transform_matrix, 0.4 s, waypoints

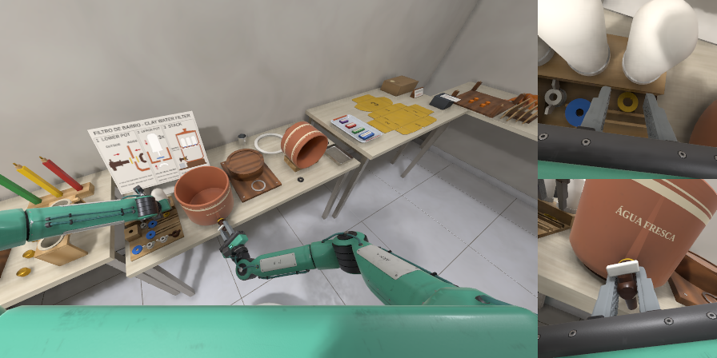R 498 198 54, 82 57 0, 46 -67 58, 21. L 575 495 57, 47 27 -84, 50 -87 0, 41. Base. Head 0 48. Camera 133 3 770, 67 0 -75, 0 -100 0
right matrix: -0.336 0.463 0.820 0.498 0.475 -0.669 0.572 0.198 0.813 0.582 0.004 0.054; gripper: 0.021
left matrix: 0.728 0.499 0.470 0.575 0.417 -0.867 0.274 0.495 0.544 -0.003 -0.839 0.057; gripper: 0.041
base: 0.000 0.000 0.000
head: 0.000 0.838

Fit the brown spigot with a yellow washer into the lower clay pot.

right matrix: -0.565 0.087 0.821 0.506 0.811 -0.126 0.571 0.201 0.154 0.988 0.001 0.054; gripper: 0.000
left matrix: 0.674 0.499 0.544 0.569 0.384 -0.866 0.319 0.488 0.631 -0.006 -0.776 0.046
